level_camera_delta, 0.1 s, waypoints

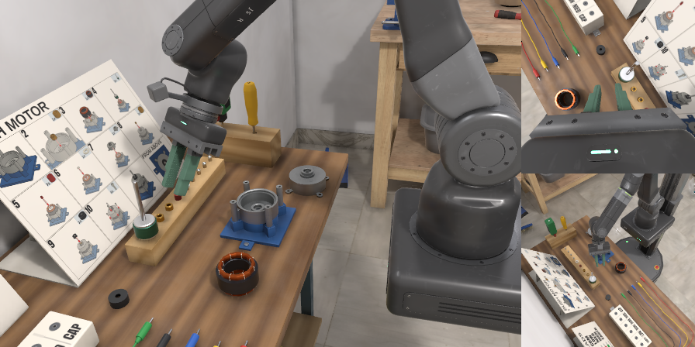R -176 427 681, -40 85 -33, -69 -4 73, 26. Camera 579, -4 52 85, 100 7 0

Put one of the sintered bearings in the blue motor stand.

R464537572492539506500
